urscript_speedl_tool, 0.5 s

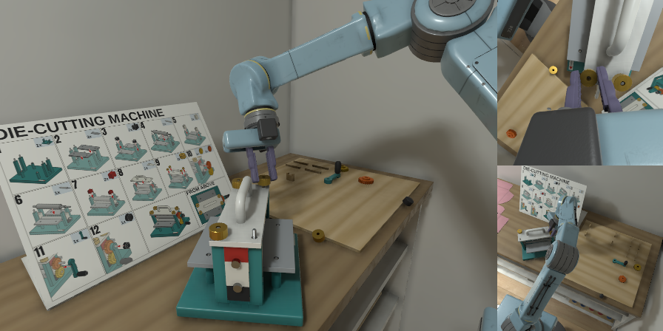R 34 183 493, 12 85 -51, -98 1 -22, 23. Base. Camera 336, -1 32 95, 100 3 0

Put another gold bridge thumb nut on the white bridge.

speedl(in_tool([-0.005, 0.000, 0.007, 0.00, 0.00, 0.00]), a=5)
rq_move(188)
set_base([0.000, 0.000, 0.000])
